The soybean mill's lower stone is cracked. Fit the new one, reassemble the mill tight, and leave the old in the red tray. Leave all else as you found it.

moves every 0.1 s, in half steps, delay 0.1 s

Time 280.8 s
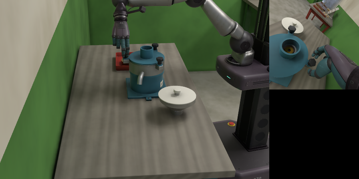C528 R490648612500600500506500400047t515516624i524578626m506578625r490540566l478539559e572596653

Rt500505500i500493500m500495500
Rt500504500i500493500m500495500
Rt500504500i500493500m500495500
Rt500504500i500493499m500495500
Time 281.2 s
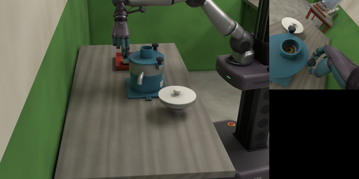C528 R490648612500600500506500400033t515522624i524568626m506571625r490540566l478539559e572596653

Rt500504500i500498499m500495500
Rt500504500m500495500
Rt501500500m500495500
Rt500505499i499496499m500498499
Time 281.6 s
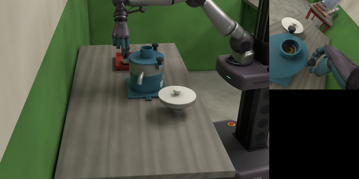C528 R490648612500600500506500400027t515525625i524567626m506565626r490540566l478539559e572596653

Rt501516496i499491498m500493497r500500498l501500498
Rt502521494i498489497m500491496r500500497
R502498502500506500500r500500497l501500497e506494492
R502498500500542500500t502520494i498488497m499490496r500500497e539462486
R502498500500584502500r500500497l500500498
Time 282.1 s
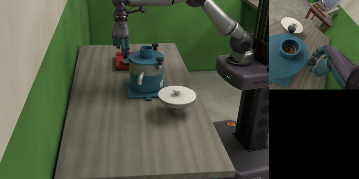C528 R490648612500600500503500400024t515527624i524566625m506565625r490540563l479539556e572596653

R502498500500614502500t502521494r500500497l500500498
R502498502500624502500t502523493i498488497m500490496r500500497l500501498
R502498502500628500500t503526491i498487496m500489495r500501497l500501498
R502498500500628500500t504529490i498486495m500488495l500501498
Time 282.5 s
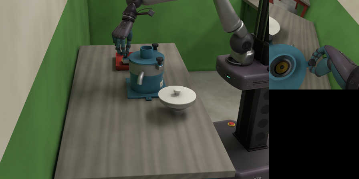C528 R490648612501600500442501418023t514526624i524565626m506564625r490540559l479540554e587584649

R500500500502624502500r500501498l500501498
R500500500502620502500e557502395
R500500500502620502500
R500498500502622502500r499501499l500501499
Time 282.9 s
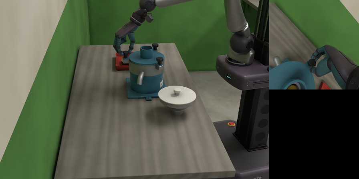C528 R490648613501600500402501479023t513526624i524564625m506564625r490541557l478541552e601579636

R500498500502624502500
R500498500504626502500
R500496500504628502500t509529490i498487496r500501499
R500496500504630500500
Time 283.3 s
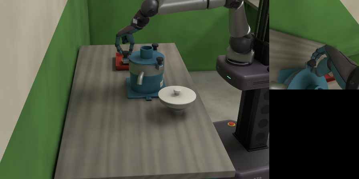C528 R490648612501600499413501550023t510526624i524564625m506564625r490542556l478542551e604588615

R500496500502626500500
R500498500502618500500
R500498500502600500500t513529489m499487494
R502498500502564498500
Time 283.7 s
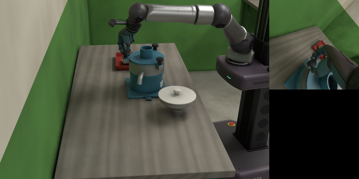C528 R490648612500600499468501595022t508527624i524563625m506565625r490543556l478542551e590605605

Rt516529489m500485493
hold
hold
Rt517529490
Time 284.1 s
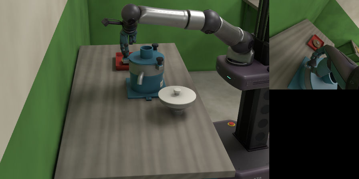C528 R490648613501600500487500599022t508527623i524563625m507565625r490543556l478542551e581612608

Rt515525492i497489496m499487494
R500496500t506511498i499495499m499494498
Rt499500500i500501500m500501500
Rt500498500i500503500m500503500
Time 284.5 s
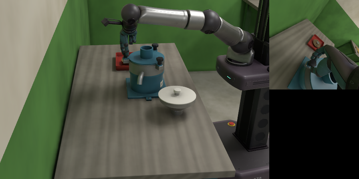C528 R490648613501600500487500599024t508526624i524564625m506566626r490543556l478542551e580612608

R502494500t501496500i500505500m500504500
R504480500500494500500t504488500i500513500m500513500r500499504l500498503
R508462500500486500500t505490500l500499503
R520452493500466500500t505494500m500506499r500498506l501498506
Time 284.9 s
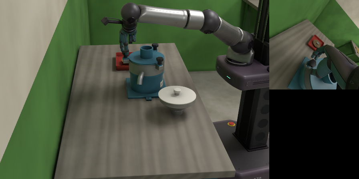C528 R490646612501600500486500599042t510518624i524574625m507576626r490542558l478541552e580612609

R533456484500444500500r500499504l501500503e591436470
R545466480500428500500t502501500i499500500m500499500r500500504l500500503
R549476480500422500500r500500502l500500502
R547484482500420500500r500500502
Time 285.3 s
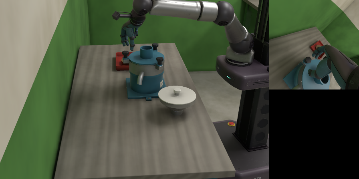C528 R495639609501600500455501589048t514515624i524578625m507578625r490541563l478540557e593602605

R545490480500420500500r500500502
R543492480500420502500r500500502l500500501
R543494480500420502500
R543494482500420502500
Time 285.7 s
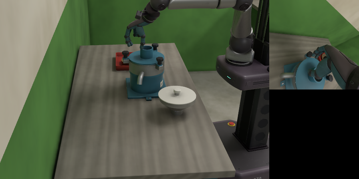C528 R503638606501600500418501558048t514516624i523578625m507578625r490541566l478540559e612588610

R541496480500420500500l501499501
R541496482500420500500
R541498482500420500500
R541498482500420500500
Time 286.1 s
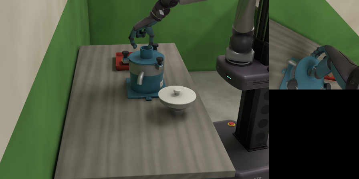C528 R510637602501600501401501513048t514516624i523578625m507578625r490541566l479539560e622577624

R541500482498420500500
R543502480498420502500
R543504480498420502500
R545506480500418500500
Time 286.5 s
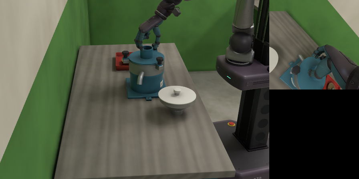C528 R517638599500600501406500466048t514516624i523578625m507578625r490541566l479539560e624571639

R547510480500418500500
R547518480500420500500
R545530482498422500500
R533540486498442500500e480504495
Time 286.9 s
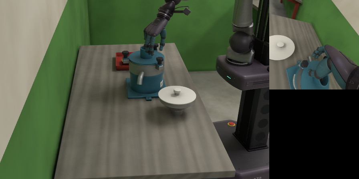C528 R525640595500600501433501426048t514516624i523578625m507578625r490541566l479539560e623570646

R518548493498464500500
R508538500
R502522504
hold
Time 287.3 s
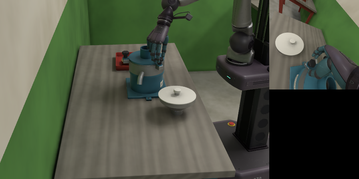C528 R528648594500600500450500413048t514516624i523578625m507578625r490541566l479539560e620571645

hold
hold
Rt501505501i500495500m500495500
R502498502
Ri500495500m500495500
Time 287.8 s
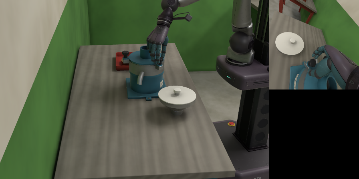C528 R528648594500600500450500413042t515518624i523575625m507576625r490541566l479539560e619571645

Rt500505500i500495500m500495500
Rt500505500i500495500m500495500
Rt500505500i500495500m500495500
Rt500505500i500495500m500495500
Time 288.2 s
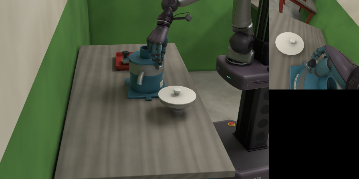C528 R528648594500600500450500413030t515524625i523569625m507569625r490541566l479539560e620571645

Rt500501500i500495500m500495500
Rt500502499i500499500m500499500
Rt501512497i500496499m500496498r500500499l500500499
Rt502523493i499491497m499491496r500500497l500500497
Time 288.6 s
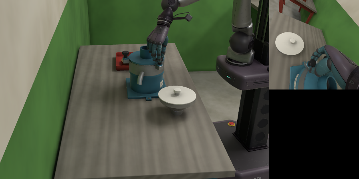C528 R528648594500600500450500413027t515524625i524566626m507566626r490541566l479539560e620571645

Rt503531489i498487495m499487494l501500497
R502498502500512500500r500500497
R500498502500542500500i498487496m500487495r500500497l501501498
R500498502500570500500l500500498
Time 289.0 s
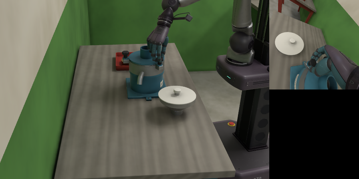C528 R528648594500600500447500415023t515527624i524565625m506565625r490540563l479539556e620571645

R500498500500586502500r500500497l500500498
R502498500500588502500t503528490l500500498
R502498500500588500500r500501497l500501498
R500500500500592500500e532508450
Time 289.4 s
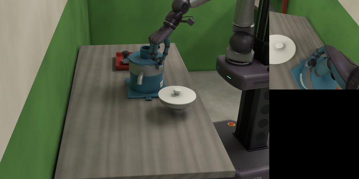C528 R528648594500600501413501450023t515527624i524565625m507566625r490540559l479540554e627570645

R500498502500596500500
R500498502500602502500r500501498l500501498
R500498502500612502500e524542377
R500498502502620502500
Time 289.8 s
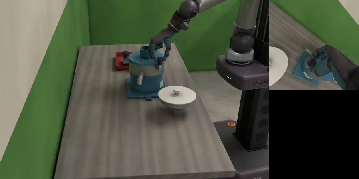C528 R528648594501600500400501505023t513527624i524565625m507566625r490542557l478541552e632571635

R500498502502626500500t506528490m499486494r499501499l500501500
R502498504500628500500
R502498504500628500500
R502498504500628500500t510528490
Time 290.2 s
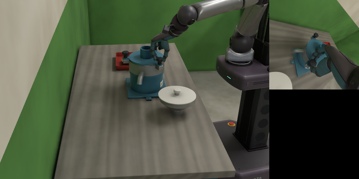C528 R528648593500600500430500571023t511528624i524564625m507567625r490543556l478542551e632583612

R504498504500626498500
R502498504500496500500t513528490m498484493
hold
Rt518529490
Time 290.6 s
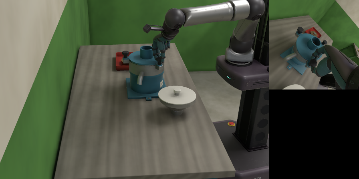C528 R528648594500600500464500593022t509528624i524563625m506566625r490543556l478542551e622595599

hold
Rt511529489i497487495m500487495
Rt510527491i497488496m500489496
Rt505512497i499494498m500495498
R500496500t500499500i501500500m499500500
Rt500498500i501502500m500502500
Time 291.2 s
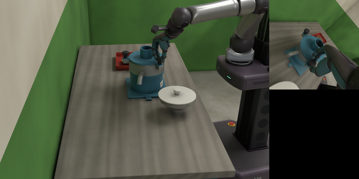C528 R528648594500600500451500587023t513527624i524565625m506565625r490543556l478542551e627590603

R500494500t501496500i500505500m500504500
R500482500498496500500t502488499i499513500m500513499r500498502l500499501
R502466496498492500500t502477499i499523500m500525499r500498506l501498505
R501464478498476500500t501473500i500527500m500528500r500500505l500499503
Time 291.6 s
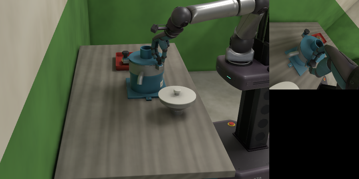C528 R528647594500600500451500587036t514520624i524572625m506572625r490542556l478542551e627590603

R500474454500456500500i500520500r500500503l501499505
R497492436498436498500r500500502l501499504
R497504432498426496500t500498500r500500502
R497514432494420494500r500500502l500500502
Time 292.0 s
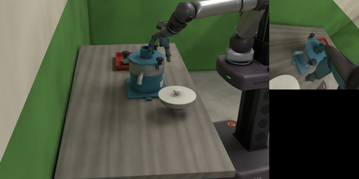C528 R528643587500600499433501574091t515494624i524600625m506599625r490541562l479540557e629587606

R497518434494420492500r500500502
R497522438491420486500r500500502l500500501
R497524440493422480500
R497528440493424472500r500499501
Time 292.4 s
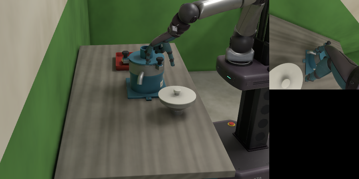C528 R527646575507600498406507534091t515494624i524600625m506599625r490541565l478539559e628582613

R495532438494428464500
R497538438498438452500
R497544436501448442500
R503550444505464440500
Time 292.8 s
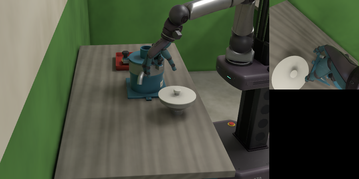C528 R528651564527596503404527492091t515494624i524600625m506599625r490540566l478539560e615584614

R512554459506478446500
R515542477506490462500
R512522491503496478500
hold
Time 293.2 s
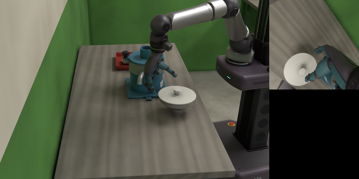C528 R530660556554583514420556479091t515494624i524600625m506599625r490540566l478539560e597597608

hold
hold
hold
Rt500498500i500503499m500501500
Rt501490497i499512495m500508498r500499506l501499503
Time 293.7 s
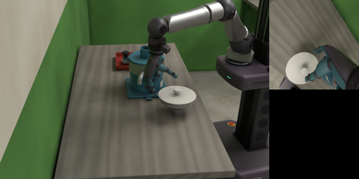C528 R531660556557581515422559479091t515494624i524600625m506599625r490540566l478539560e595599607

Rt499481491i498522488m499518492r498515535l500502522
Rt499476485i497522486m499521489r495555548l496528543
Rt500481486i498517487m498518488r496586528l491570532
Rt501489490m499514490r500568504l489579501
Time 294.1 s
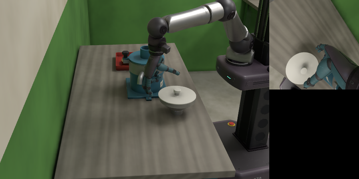C528 R531660556557581515422559479096t514475616i522620615m505616618r488557604l478543587e595599607

Rl495551483
Rr502513493l501517486
R502500502t500502502i500498502m500498502r500503500l502502497
R514516505t500504505i500496505m500495505r500497503l502495505
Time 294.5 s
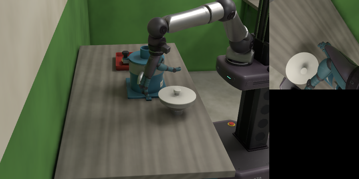C528 R531660556557581515422559479096t515464606i521629607m504630608r488626607l469620589e595599607

R530540509t500504504i500496504l501495505
R543560512t500505504i500494505m500495504r500495504l501495505e540480494
R547568512t500504503i500493505m500495504r500496504l500495504
R543558510t500503503i500494505m500495504r500496504l500495504
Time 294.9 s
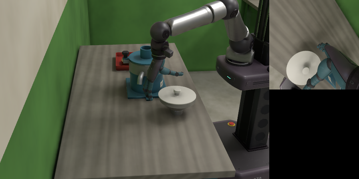C528 R535666557557581515422559479096t515469611i521624612m504625613r488623611l472614595e599597607

R532546509t500503502i500494504m500495504r500495504l500496503
R520526507t500503502i500493504m500495504r500494504l500496503
Rt500504502i500493504m500495503r500493504l500493504
R504502504t500505502i500495503m500494503r500493504
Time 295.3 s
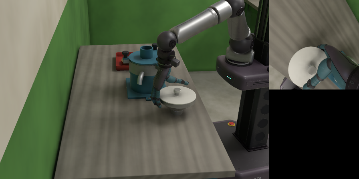C528 R541675558557580515422559479096t515474615i521616618m504618619r488617616l472608600e603594607

Rt500505502i500501499m500495503r500494503
Rt500504503m500495503r500494503l500501500
Rt500503503m500496503r500495502l500501500
R502498502t500503502m500495502r500495501
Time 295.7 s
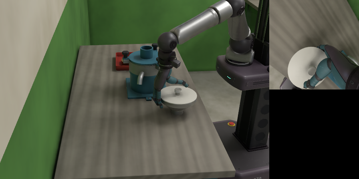C528 R541676558557581515422559479096t515480618i521614619m504611623r488608621l472603603e603594607

Rt500507504i500501500m500495502r500495500l500498501
Ri500501499m500495501r500495500l500497502
Rt500506503m500496501r500495500l500499501
Rt500505502m500495500r500495500
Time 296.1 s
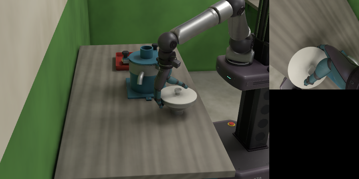C528 R541676558557581515422559479096t515486622i521615618m504605625r488602622l472601604e603594607

Rt500505501i500502499m500495500r500495500l501497502
Rt500506501i500502499m500495500r500501500l500496502
Rt500506500i500502499m500495500l500496502
Rt500506500m499500500
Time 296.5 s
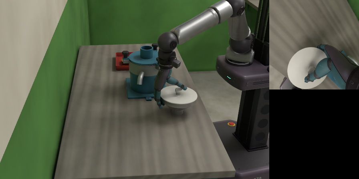C528 R541676558557581515422559479096t515493624i521617617m504600625r488597622l472598606e603594607

Rt500502501m500499500r500504500l500499500
Rt500512502i500495502m500495500r500504500l500506497
Rt500527501i500489504m501491500
Rt501539498i499484505m500489500r500498501
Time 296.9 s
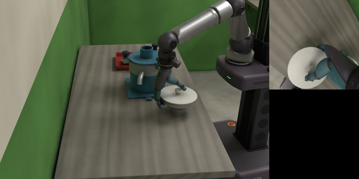C528 R541676558557581515422559479096t516496625i521617617m504599625r488603622l472597606e603594607

Rt501534498m500485500r500496501
Rt501532498i500489504m500480500r500495501l500497502
Ri500490504
Rl500499501
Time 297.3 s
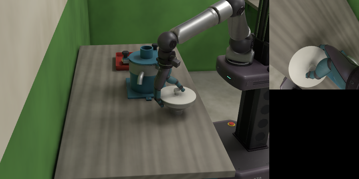C528 R541675558558580515422559479088t516502625i521609620m503602625r487602622l472601604e603594607

Rr501496501l501501499
Rt500533498l501502499
hold
hold
Rt499534498m502481500r500498500l500499500
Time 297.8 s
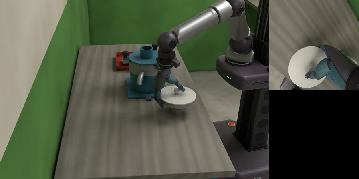C528 R541675558557581515422559479088t517502625i521609620m503601625r487601622l472601604e603594607

hold
R502496502l499502499e502494498
R502482502r501499500l499505497e502482498
R502464502e502466498
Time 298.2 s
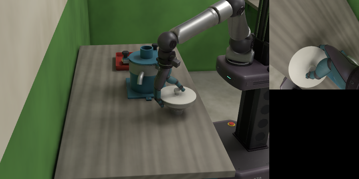C528 R541675558558580515422559479088t516502625i521609620m504601625r487601622l472601604e603594607

R502444502e500452500
R502432502e500446502
R500432502e500446502
R500440502e498448500
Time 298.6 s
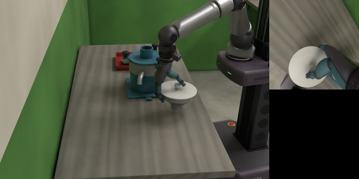C528 R541668558557581515422559479088t516502625i521609620m504602625r488602622l471605601e604587607

R500442502e498448498
R502442502e498448498
R502446502e498450498
R502446502e498450498
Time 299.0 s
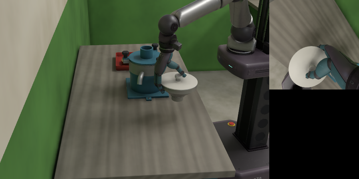C528 R541657558557581515422559479089t516502625i521609620m504602625r488602622l471605601e604577607

R500446502e498450498
R500448502e498450498
R500460502e498456496
hold
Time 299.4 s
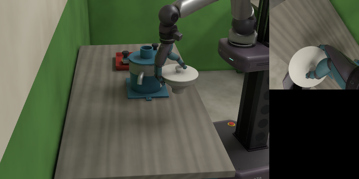C528 R541648558557581515422559479089t516502625i521609620m504602625r488602622l471605601e604568607

hold
Rt500533498i498491503
hold
R502494504
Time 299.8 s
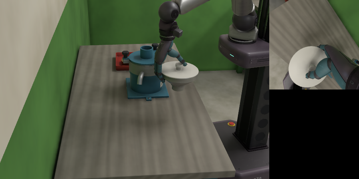C528 R541646558557581515422559479089t516502625i521610620m504602625r488602622l471605601e604565607

hold
hold
hold
R498472508
R493446518500498502500
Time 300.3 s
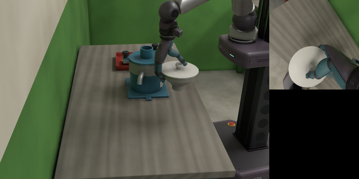C528 R541646558557581515422559479089t516502625i521610620m504602625r488602622l471605601e604564607

R484420541498498504500
R475408565498496506500
R464410586498496508500
R458416598498494508500
